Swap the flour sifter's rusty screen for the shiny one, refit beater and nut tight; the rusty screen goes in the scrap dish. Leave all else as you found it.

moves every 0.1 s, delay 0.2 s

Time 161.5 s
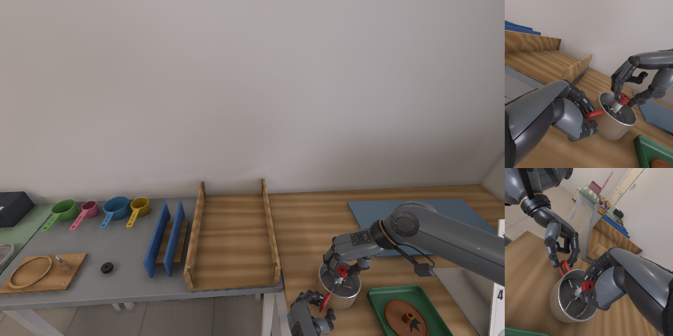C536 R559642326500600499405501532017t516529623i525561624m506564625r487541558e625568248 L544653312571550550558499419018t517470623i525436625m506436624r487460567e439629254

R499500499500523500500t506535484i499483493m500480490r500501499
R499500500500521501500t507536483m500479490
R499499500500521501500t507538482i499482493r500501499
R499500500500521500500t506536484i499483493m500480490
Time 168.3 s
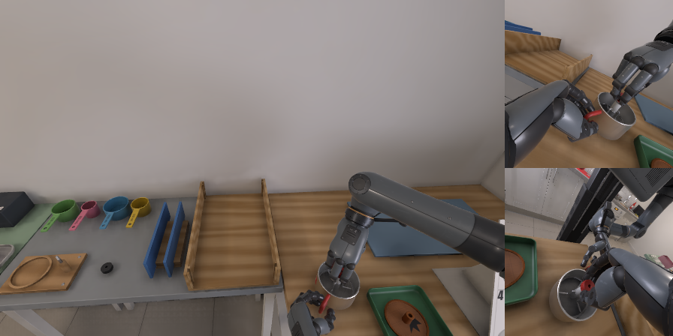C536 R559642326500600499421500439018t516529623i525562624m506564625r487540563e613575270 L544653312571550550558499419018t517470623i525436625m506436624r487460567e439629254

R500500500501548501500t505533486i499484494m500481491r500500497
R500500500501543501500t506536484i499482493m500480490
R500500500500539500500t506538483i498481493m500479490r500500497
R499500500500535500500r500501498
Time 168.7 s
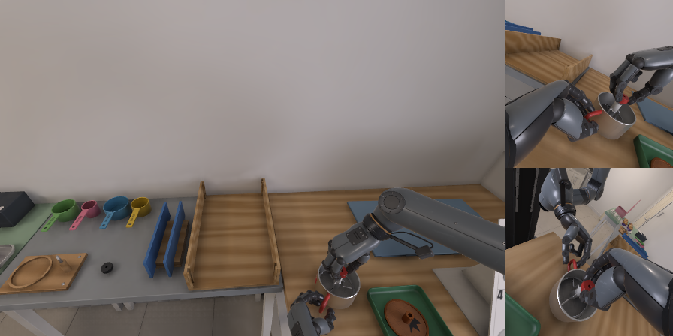C536 R559641326500600500400500502017t516529623i525562624m506564625r487540560e622571256 L544653312571550550558499419018t517470623i525436625m506436624r487460567e439629254

R499500500500531501500t506538482r500501498
R500500500500527500500
R500500500501525500500
R500500500501523500500t508538482r500501499
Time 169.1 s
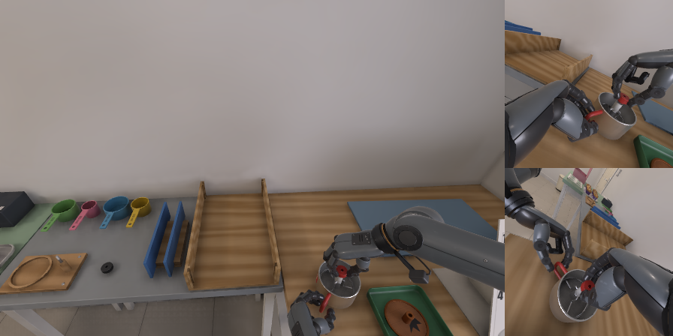C536 R558641326500600499411501546017t515529623i525561624m506564625r487541558e626566247 L544653312571550550558499419018t517470623i525436625m506436624r487460567e439629254

R499500500500521500500
R499500500500520501500
R499500500500521501500
R499500500500522500500
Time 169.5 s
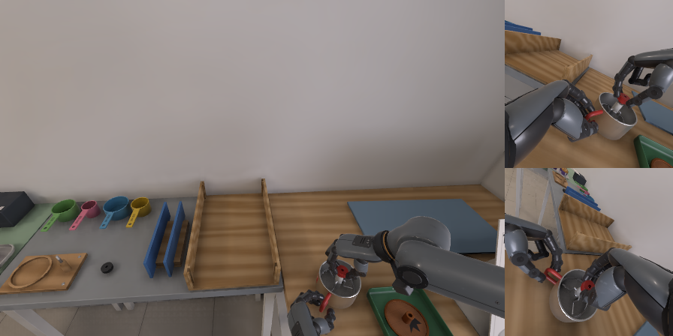C536 R558641326500600500430500571017t517529623i525561624m506564625r487542557e627566243 L544653312570550550558499419018t517470623i525436625m506436624r487460567e439629254

R499500500500524500500
R499500500500527500500
R499500500500530500500e496522496
R499501500500534500500
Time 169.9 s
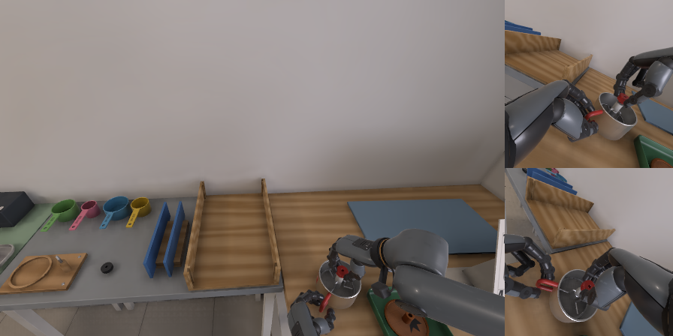C536 R558641326500600500461500592017t517530623i525561624m506564625r487542557e627573239 L544653312570550550558499419018t517470623i525436625m506436624r487460567e439629254

R499501501500539500500
R499501501499541500500
R498501501499543500500
R498501501499544499500e473538524
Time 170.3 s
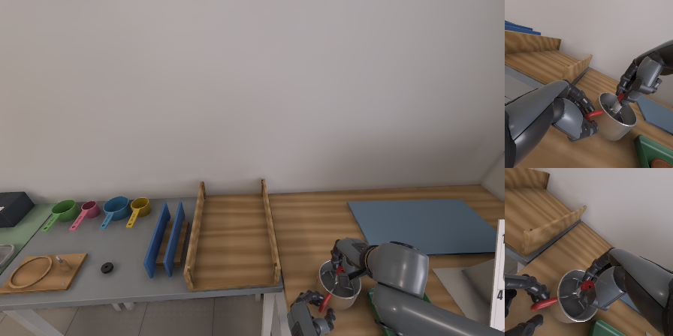C536 R558642327499600500518500598017t517530623i525561624m506564625r487542557e622587241 L544653312570550550558500419018t517470623i525436625m506436624r487460567e439629254

R498501500499542499500
R498501500499530499500
R498501500499516500500
R499501499499507500500
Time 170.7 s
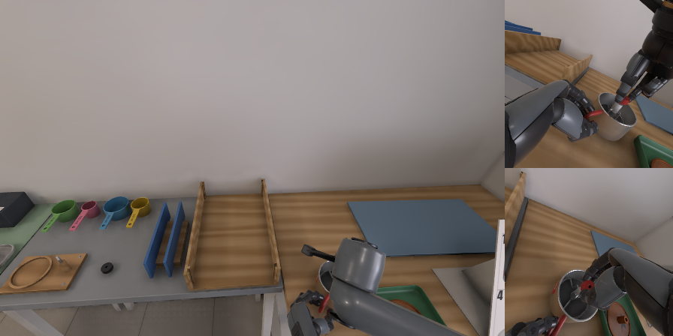C536 R558642327500600500565500576017t517530623i525561624m506564625r487542557e611601249 L544653312570550550558499419018t517470623i525436625m506436624r487460567e439629254

hold
Rt505535484i499483493m500480490r500501499
Rt504528489i499487495m500484493
Rt503520493i499491496m500488495
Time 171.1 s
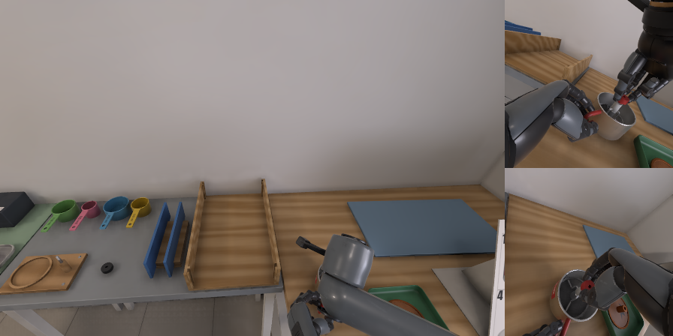C536 R557642327500600500567500574017t517530623i525561624m506564625r486543556e609602250 L544653312570550550558499419018t517470623i525436625m506436624r487460567e439629254

R500500500500499500500t501507498i500497499m500496499r500500501
R500501500500498500500t500499500i500500501m500501500r500499501
R500501500500496500500i500501500
R500500499500491500500t500499500i500501500m500502500
R500501499500477500500t500499500i500502500m500502500e520480487
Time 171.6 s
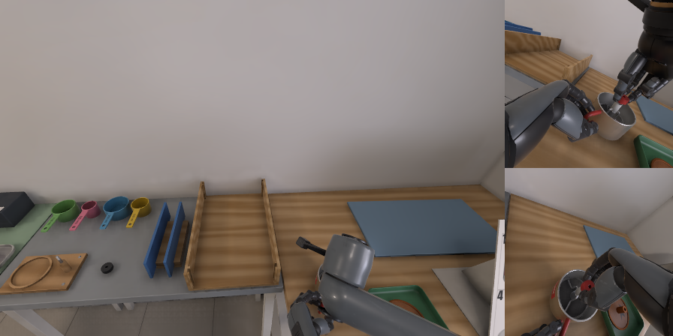C536 R557642327500600500566500575020t517527623i525563625m506565625r486542557e610601250 L544653312570550550558499419018t517470623i525436625m506436624r487460567e439629254

R501500499500463500500t500495500i501506500m500505500r500499501
R502500499500456500500t500494500i501508500m500507500r500499505
R502499499500456500500t500495500i501506500m500504500r500498506
R501499499500458501500t500498500r500499506
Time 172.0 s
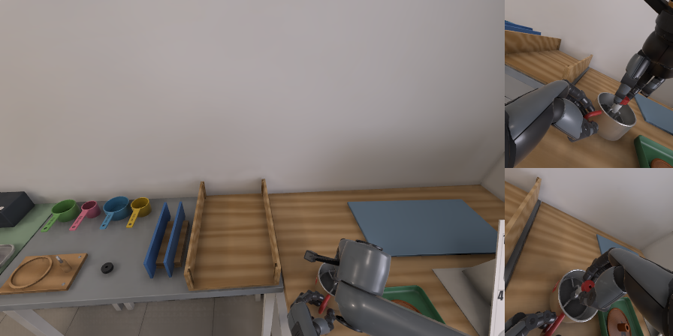C536 R558642327501600499531500595027t517524623i525567625m506569625r487541557e620590243 L544653312571550550558499419018t517470623i525436625m506436624r487460567e439629254

R501499500501461501500t500501500r500500505e515461492
R501498500501465501500
R501498500500469500500r500500502
R501499500500472500500r500500501
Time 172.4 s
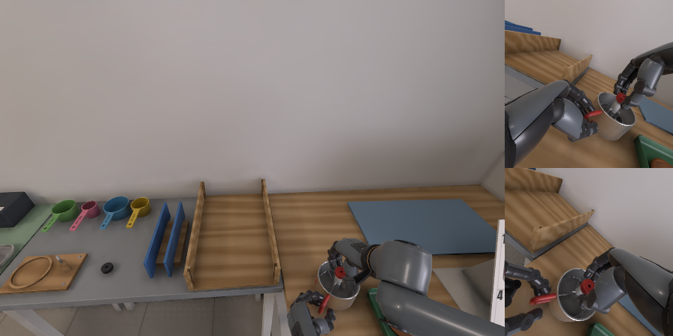C536 R558642326501600500471501596034t517521623i526571625m506572625r487540565e626575239 L544653312571550550558500419018t517470623i525436625m506436624r487460567e439629254

R501499501500474501500r500500501
R501499501500477501500
R501499500500479500500
R501500499500479500500
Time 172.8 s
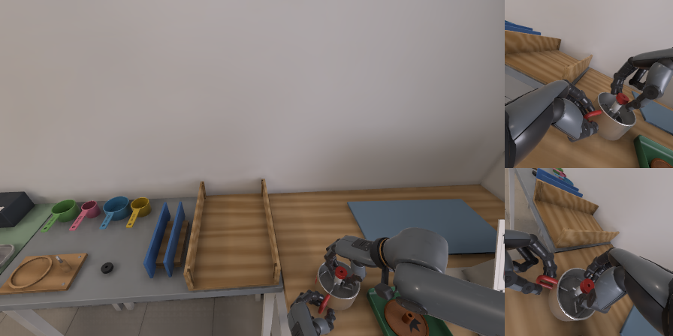C536 R558642326500600500435500576033t517522623i526571625m506572625r487540566e627566242 L544653312570550550558500419018t517470623i525436625m506436624r487460567e439629254

R500499500500479500500
R500500500500478500500
R500500500499476500500
R500499500499474500500
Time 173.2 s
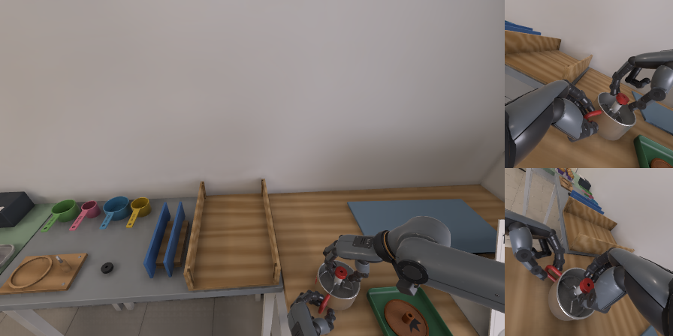C536 R558642326500600500414500551033t517522623i526571625m506572625r487540567e626563247 L544653312570550550558500419018t517470623i525436625m506436624r487460567e439629254

R500499500500471500500
R500500499500466499500
R500500500500461499500
R500500500500456500500
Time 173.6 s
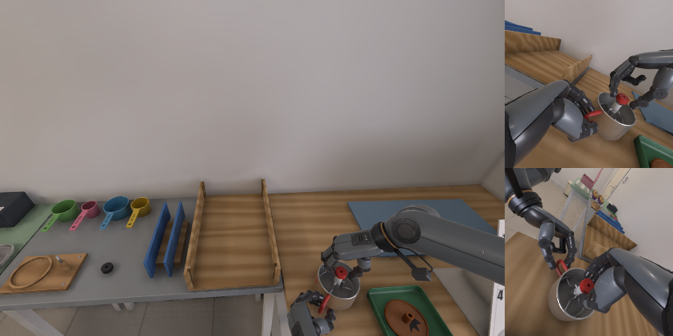C536 R559642326500600500400500506033t517522623i526571625m506572625r487540567e623568254 L544653312570550550558500419018t517470623i525436625m506436624r487460567e439629254

R500500500500453500500e478511536
R501500500500449499500
R501500500500450498500
R500500500499465498500
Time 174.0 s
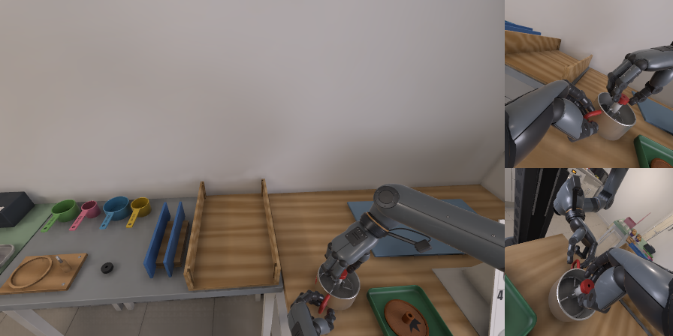C536 R559642326499600500420499440033t517522623i526571625m506572625r487540567e615573268 L544653312570550550558500419018t517470623i525436625m506436624r487460567e439629254

R500500500500482499500
R501500500500493499500
hold
hold
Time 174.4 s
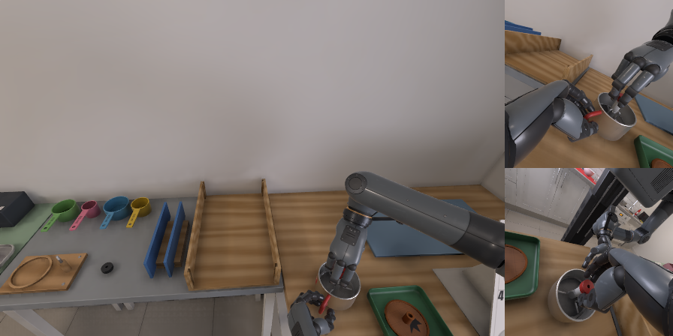C536 R559642326499600500445499416033t517522623i526571625m506572625r487540567e610574274 L544653312571550550558499419018t517470623i525436625m506436624r487460567e439629254

hold
Rt500502500i500496499m500496499
R500500500500501500500t500504500i499494499m500494499
Ri500495500
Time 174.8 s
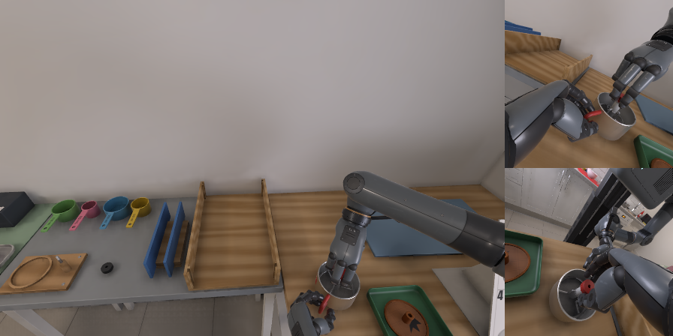C536 R559642326500600499446500416033t517522623i526571625m506572625r487540567e609574275 L544653312571550550558499419018t517470623i525436625m506436624r487460567e439629254

R501500499500501500500t500504500i500497500m500495500
Rt500503500i500497500m500496500
R500500500t500504500i500496500m500501500
Rt500499500
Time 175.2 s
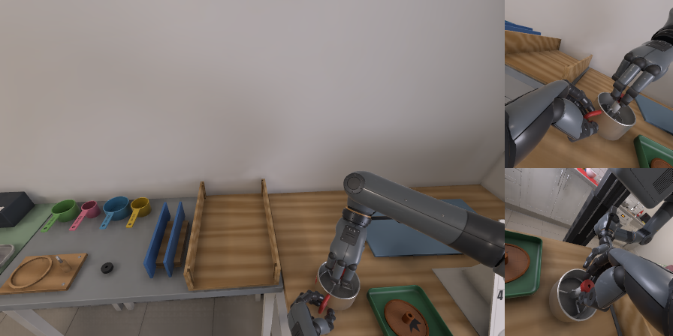C536 R559642326500600500444499417023t517526623i525565624m506565625r487540567e610574274 L544653312570550550558499419018t517470623i525436625m506436624r487460567e439629254

R500500500500501500500t500501500i500501500m500499500
R500500500500506500500t501515496i500494498m500491498r500500499
R500500500500514500500t502528491i499488496m500486495r500500497
R500500500500530500500t502525492i499489496e516494482
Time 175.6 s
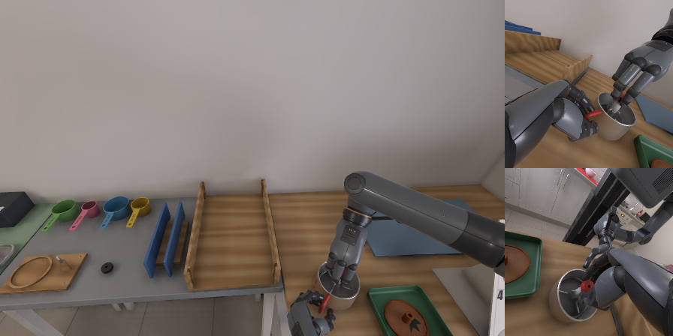C536 R559642326500600499443499418023t517526624i525564625m506566625r487540567e610574274 L544653312570550550558499419018t517470623i525436625m506436624r487460567e439629254

R499500500501544500500t503526490i499488496m500486494r500500497
R500500500500549500500t504528489i499487495m500485493r500500497
R500500500500547501500t505532486i499485495m500483492r500500497
R500500500500543501500t505535484i499483494m500481491r500500497e519485468
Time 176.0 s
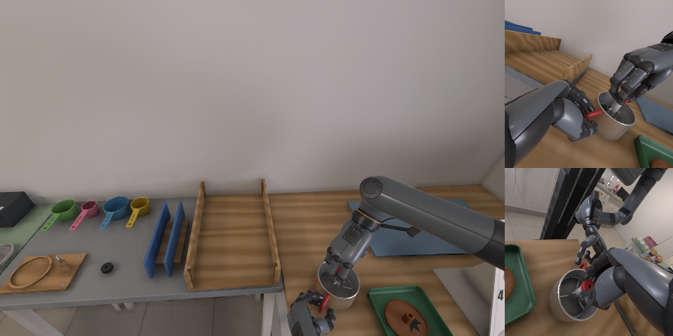C536 R559642326501600499407500464017t516530623i525562624m506565624r487541563e618572263 L544653312571550550558499419018t517470623i525436625m506436624r487460567e439629254

R499500501501539500500t506536483i499483493m500480490r500500497
R499500501501535500500
R500500500500531501500r500501497
R500500500500527501500
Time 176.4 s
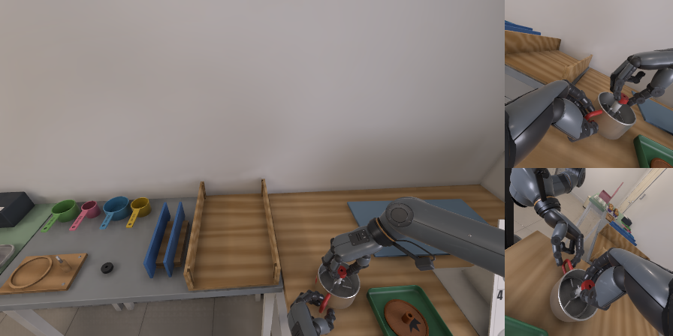C536 R559642326501600500403501522017t516530623i525562624m506565624r487541559e625566252 L544653312571550550558499419018t517470623i525436625m506436624r487460567e439629254

R500500500501524500500
R499500500501522500500r500501499
R499500500500521500500
R499500500500521500500
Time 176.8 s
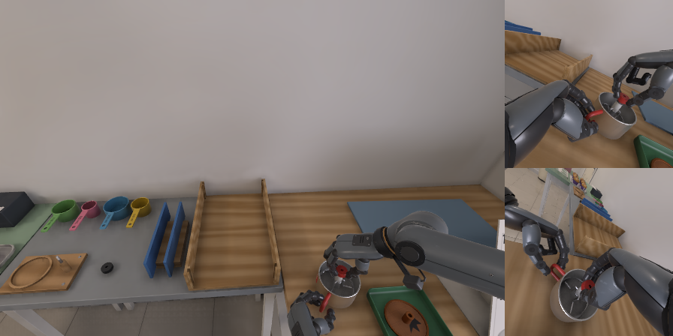C536 R558642326500600500415500553017t516530623i525562624m506565624r487542557e627563246 L544653312571550550558499419018t517470623i525436625m506436624r487460567e439629254

R499500500500521501500
R499500500500522501500
R499500500500524500500
R499500500500527500500
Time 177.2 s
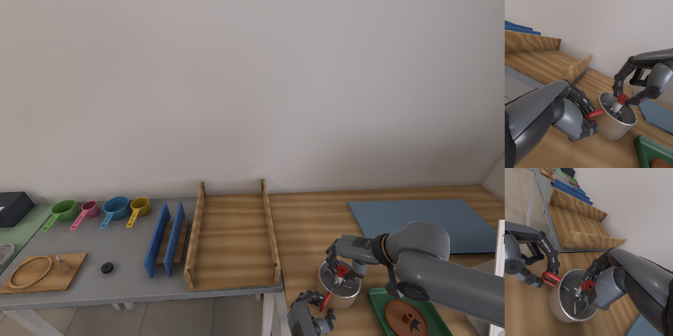C536 R558642326500600500436500577017t516530623i525562624m506565624r486542556e627567242 L544653312571550550558499419018t517470623i525436625m506436624r487460567e439629254

R499500500500529500500
R499500500500534500500
R499500501500539500500e490532506
R499500501500541500500
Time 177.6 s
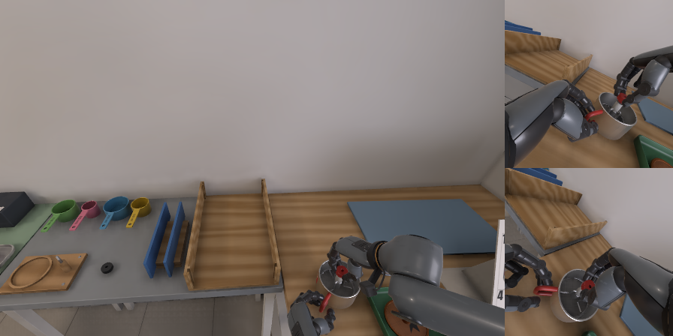C536 R558642326500600499473500596016t516530623i525562624m506565624r486542556e626577239 L544653312570550550558499419018t517470623i525436625m506436624r487460567e439629254

R499501501500543500500
R499501501499544500500
R498500500499542499500e471535526
R498500500499530499500
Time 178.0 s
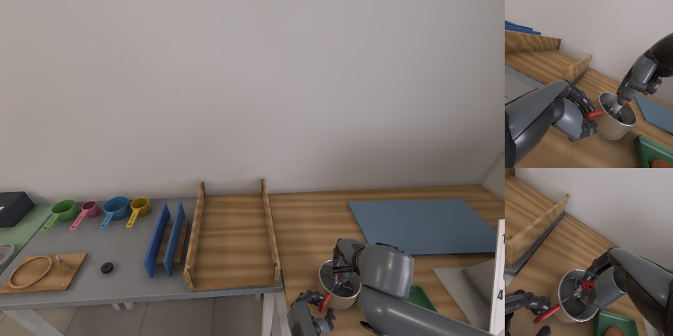C536 R558642327499600500534500594016t516530623i525562624m506565624r486542556e617593246 L544653312570550550558499419018t517470623i525436625m506436624r487460567e439629254

R499500500499516499500
R500500499499506499500
hold
hold
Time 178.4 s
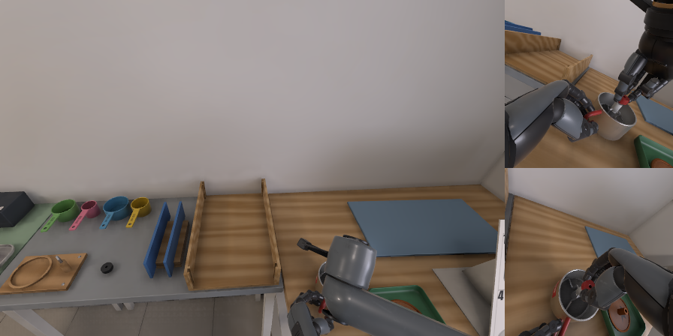C536 R557642327500600500567500574016t516530623i525562624m506565624r486542556e611599251 L544653312570550550558499419018t517470623i525436625m506436624r487460567e439629254

hold
Rt503519494i499491497m500489496
R500500500500499500500t500499500i500499500m500499500
R500500500500496500500i500501500m500501500
R500501500500491500500t500499500i500502500m500502500
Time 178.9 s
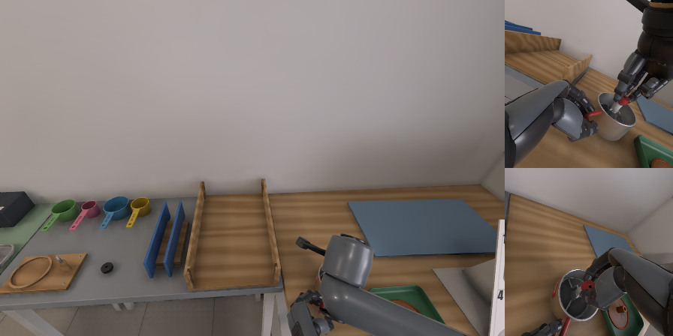C536 R557642327500600500566500575018t516529623i525562624m506565625r486542556e611599251 L544653312570550550558499419018t517470623i525436625m506436624r487460567e439629254

R500501499500478500500t500499500i500502500m500502500
R500500499500465500500t500499500i500502500m500503500
R502500499500460500500t500493499i501507500m500506499r500499504e527463479
R502499499500460501500t500493500m500506500r500499505
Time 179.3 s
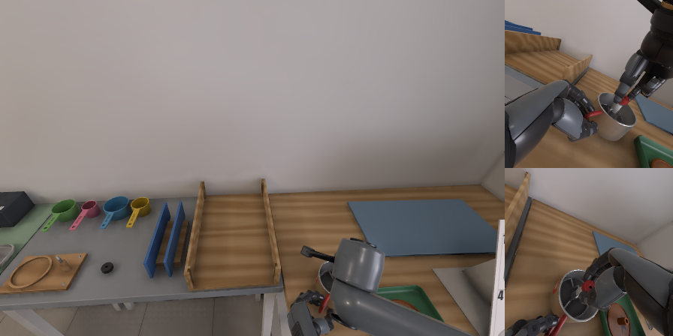C536 R557642327501600499533500594025t517526623i525565624m506569625r486542557e617593246 L544653312571550550558499419018t517470623i525436625m506436624r487460567e439629254

R501499499500460501500t500495500m500502500r500499505
R501500499501462501500t500499500r500499506
R501499500501465501500t500501500r500499505
R501499500500469500500
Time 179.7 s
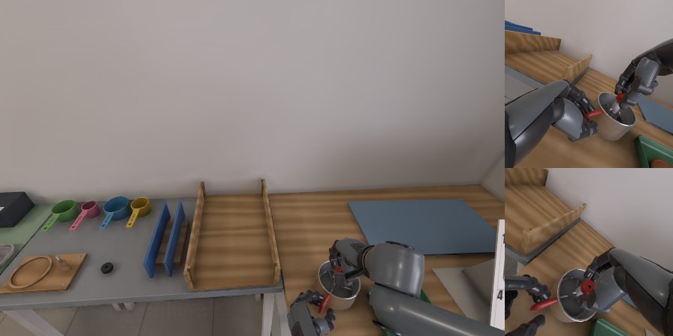C536 R558642326500600500476500597035t517521623i526571624m506572625r487541564e625578240 L544653312571550550558499419018t517470623i525436625m506436624r487460567e439629254

R501499500500473500500i500500501r500500502
R501499500500475501500
R501499500500477501500
R501499501500479500500
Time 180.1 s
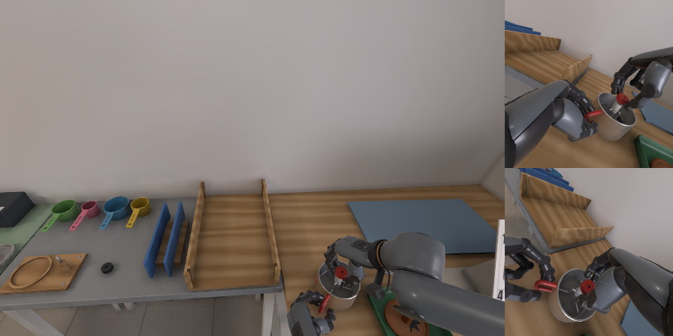C536 R558642326500600500443500582034t517521623i526571625m506572625r487540566e627568241 L544653312570550550558500419018t517470623i525436625m506436624r487460567e439629254

R501499500500481500500
R501500500500482500500
R500500500500481500500
R500500499500480499500
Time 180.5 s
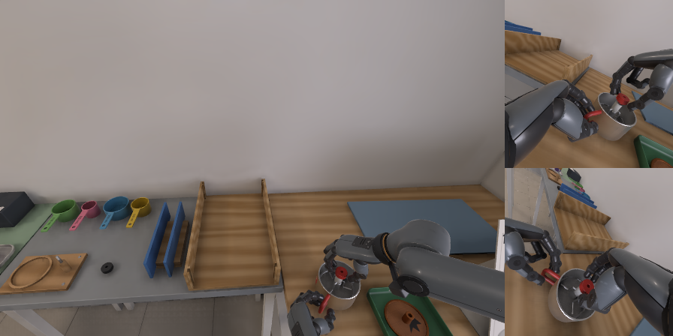C536 R558642326500600500419500559034t517522623i526571625m506572625r487540567e627563245 L544653312570550550558500419018t517470623i525436625m506436624r487460567e439629254

R500499499500479499500
R500500500499477500500
R500500500499474500500
R500499500500471500500
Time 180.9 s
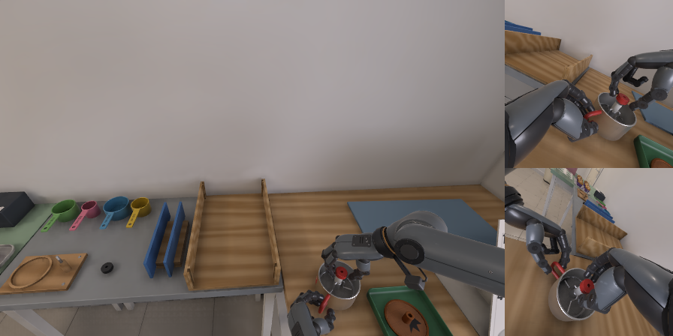C536 R559642326500600500406500534034t517522623i526571625m506572625r487540567e625563250 L544653312570550550558500419018t517470623i525436625m506436624r487460567e439629254

R501499500500467500500e490509522
R501500500500463500500
R500500500500458499500
R500501500500455499500
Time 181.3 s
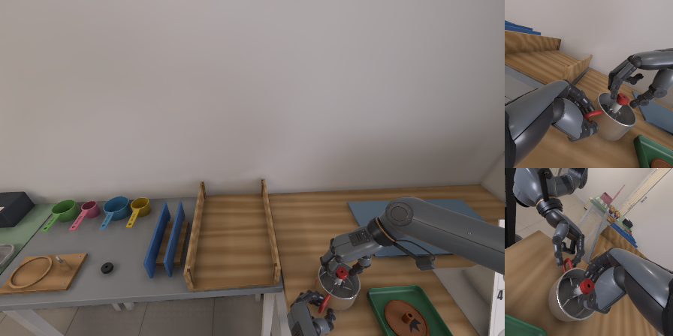C536 R559642326499600500402500478034t517522623i526571625m506571625r487540567e621568259 L544653312570550550558500419018t517470623i525436625m506436624r487460567e439629254

R500500500500452499500e475509536
R501500500499453499500
R501500501500466499500
R500500500500482498500
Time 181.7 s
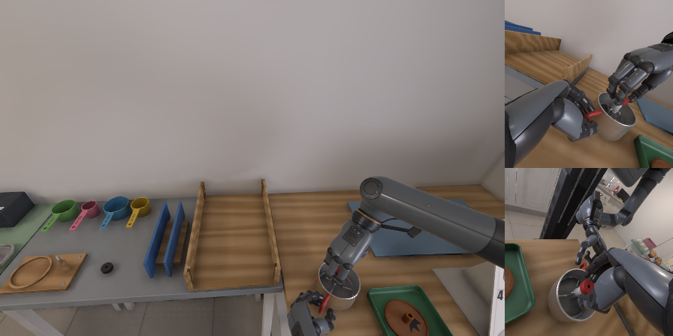C536 R559642326499600500433499426034t517522623i526571625m506571625r487540567e612572272 L544653312570550550558499419018t517470623i525436625m506436624r487460567e439629254

hold
R501500500500499499500
R501501500
hold
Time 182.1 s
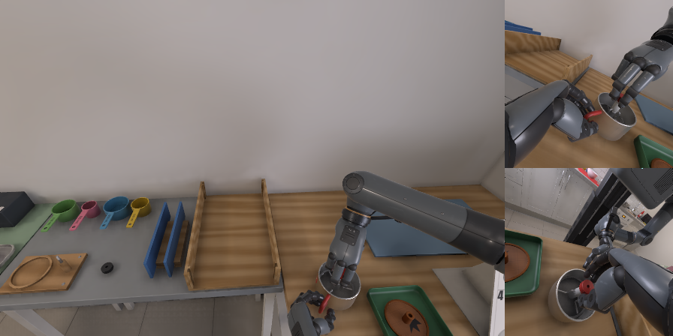C536 R559642326500600500446500416034t517522623i526571625m506571625r487540567e609573275 L544653312570550550558500419018t517470623i525436625m506436624r487460567e439629254

Rt500502500i500496499m500497500
Rt500504500i499494499m500495500
R501500500500501500500m500495500
Rt500504500i500496500m500495500
R501500500500501500500t500503500i500497500m500495500
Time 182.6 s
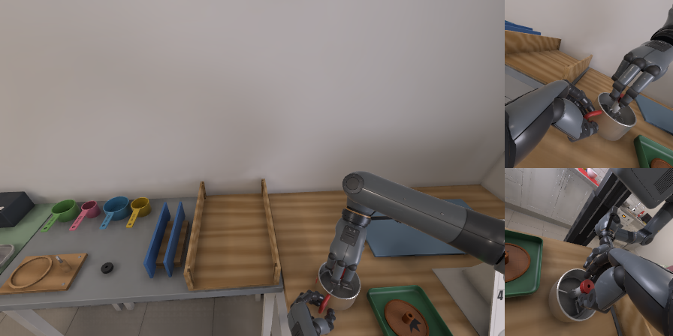C536 R559642326500600500445500416026t517525623i525566624m506567625r487540567e609573275 L544653312570550550558499419018t517470623i525436625m506436624r487460567e439629254

Rt500503500i500497500m500495500
Rt500499500i500501500m500499499
Rt501514497i500495499m500493497r500500499
R500500500500501500500t503529490i499487496m500486494r500500497
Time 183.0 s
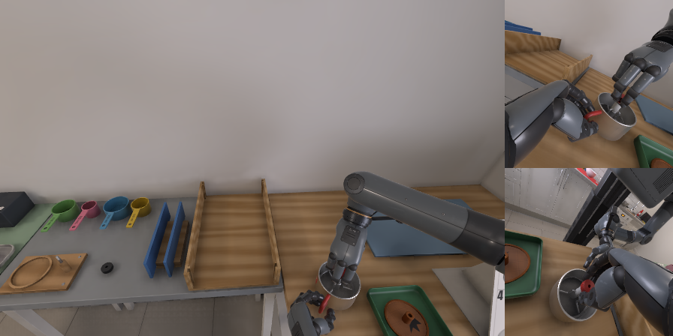C536 R559642326500600500444500417022t517526623i525564624m506565625r487540567e610573275 L544653312571550550558499419018t517470623i525436625m506436624r487460567e439629254

R500500500500506500500t505538483i498481493m500481491
R500500500500514500500t504534485i499484493m500482491r500500497
R499500500500530500500t503527489i499486495m500484493r500500497e515495483
R499500500500545500500t503525491i499487496
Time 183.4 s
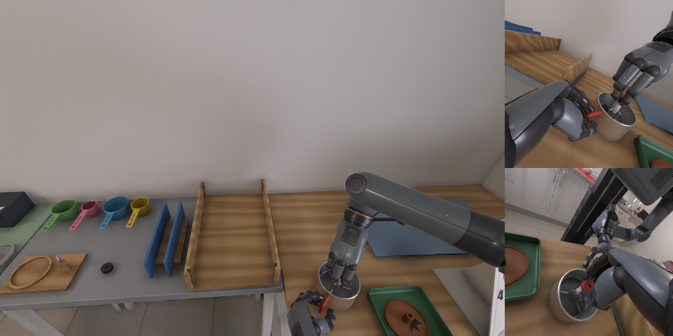C536 R559642326500600499436500423017t517530623i525562624m506564624r487540564e611573273 L544653312571550550558499419018t517470623i525436625m506436624r487460567e439629254

R499500500501549501500t504528489m500483493r500500497
R500500500501548501500t505532487i499485495m500482492r500500497
R500500500500544501500t505535484i499483493m500480490e519484468
R499500500500540501500t506537483i499482493m500479490r500501497
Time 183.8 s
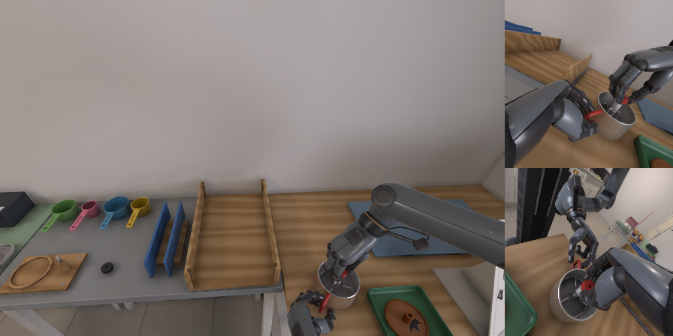C536 R559642326500600500402500481017t516530623i525562624m506564625r487540560e620569260 L544653312571550550558499419018t517470623i525435625m506436624r487460567e438629254

R499500500500535500500
R499500500500531500500
R500500500501527500500r500501499
R500500500501524500500
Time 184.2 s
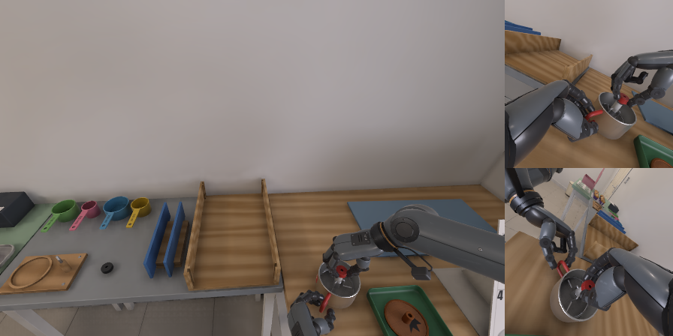C536 R559642326500600499406501534017t516530623i525561624m506564624r487541557e625563250 L544653312571550550558499419018t517470623i525436625m506436624r487460567e439629254

R499500500500522500500
R499500500500520501500
R498500499500520501500t506533485i499485494m500481491r500501500
R499500499500520500500t506537483i499483493m500479490
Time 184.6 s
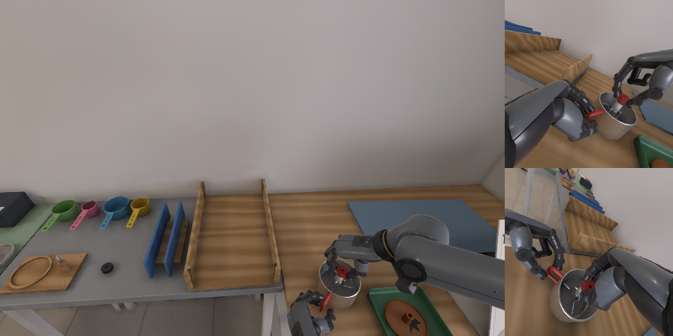C536 R558642326500600500425500566017t516530623i525561624m506564624r486542557e627562245 L544653312571550550558499419018t517470623i525436625m506436624r487460567e439629254

R499500500500521500500
R499500500500524500500
R499500500500527500500
R499500501500530500500
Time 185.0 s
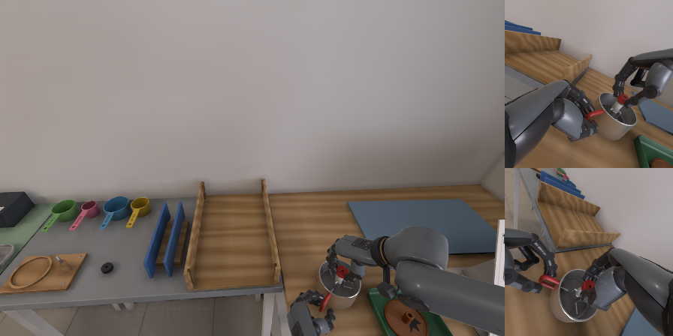C536 R558642326500600499451501587017t516530623i525561624m506564625r486543557e627567241 L544653312571550550558499419018t517470623i525436625m506436624r487460567e439629254

R499501501500534500500
R498501501500538500500e491532506
R498501500500542500500
R498501500500543500500
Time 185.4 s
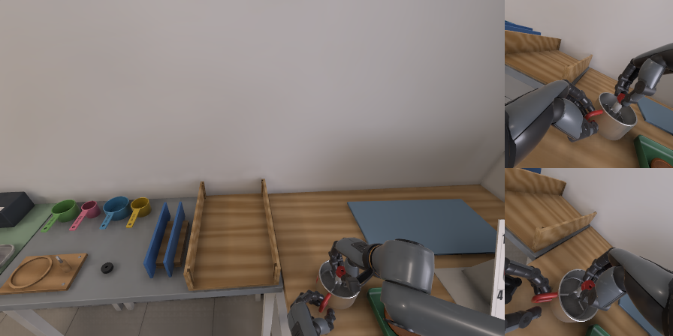C536 R558642327500600500502500600017t515530623i525561624m506564625r486543557e625578241 L544653312570550550558500419018t517470623i525436625m506436624r487460567e439629254

R498501500500544500500
R498501500499542499500e472535526
R498501500499530499500
R498500500499516499500t508537483
